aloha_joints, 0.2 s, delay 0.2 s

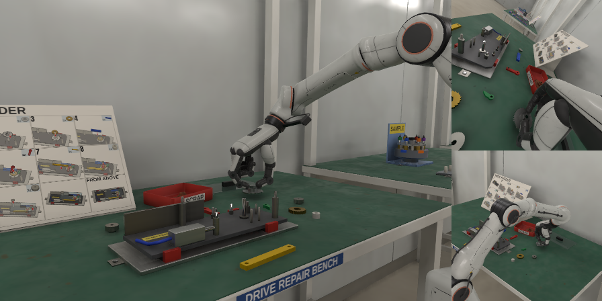R joints -15 40 72 20 74 -112, 669 310 25, 0 1 -100, 1 100 1, 9, tips 25 44 155, 25 85 157, 9 62 98, -14 58 88, -31 57 79. Torso joints 367. Camera -282 726 259, 94 -33 -12, -33 -94 0
[-0.270, 0.694, 1.262, 0.354, 1.295, -1.958, 0.06, 0.025, 0.044, 0.155, 0.025, 0.085, 0.157, 0.009, 0.062, 0.098, -0.014, 0.058, 0.088, -0.031, 0.057, 0.079, 0.367]

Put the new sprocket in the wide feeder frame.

[-0.292, 0.598, 1.260, 0.296, 1.371, -1.896, 0.00, 0.025, 0.053, 0.151, 0.027, 0.076, 0.153, 0.009, 0.063, 0.093, -0.014, 0.059, 0.083, -0.030, 0.058, 0.075, 0.367]
